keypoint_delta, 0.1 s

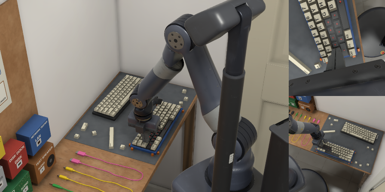R -13 1210 1365, 5 99 12, 92 0 -39, 0. Base. Camera 1252, -1 59 80, 100 2 0

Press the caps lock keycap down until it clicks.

R506484511472499509526499492 B500500500
